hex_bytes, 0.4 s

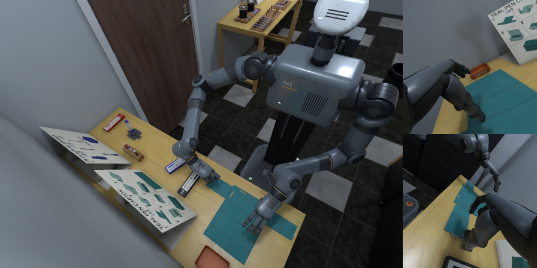R -55 960 409, 16 98 -13, 75 -20 -63, 26, tips 17 17 107, 27 75 109, 6 43 74, -13 40 66. L 126 923 211, -41 89 -19, 52 40 75, 96, tips 17 13 122, 29 -106 123, 6 -107 125, -18 -107 121. Base. Camera 1021, -8 81 58, 99 10 0

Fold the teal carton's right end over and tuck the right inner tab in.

8727AB9ED800800800BA780080080080080080080080080080080080078A8E29CC7FC80580D000800800800800800800800800800800800800800800800
